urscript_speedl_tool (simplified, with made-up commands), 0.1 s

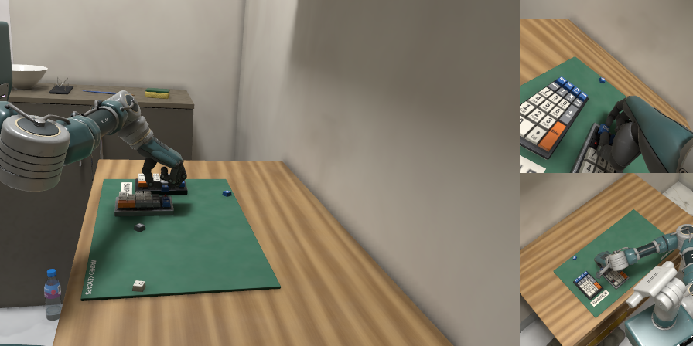R -194 419 1063, 0 100 2, 97 0 25, 5, tips 18 32 107, 18 60 108, 6 45 64, -10 41 58, -21 41 52. Base. Camera 463, 3 32 95, 100 -9 0

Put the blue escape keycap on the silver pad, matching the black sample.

speedl(in_tool([-0.002, 0.000, 0.031, 0.07, -0.01, 0.10]), a=5)
rq_move(255)
set_thumb([0.000, 0.000, 0.000])
set_index([0.000, 0.000, 0.000])
set_middle([0.000, 0.000, 0.000])
set_ring([0.000, 0.000, 0.000])
set_little([0.000, 0.000, 0.000])
set_base([0.000, 0.000, 0.00])
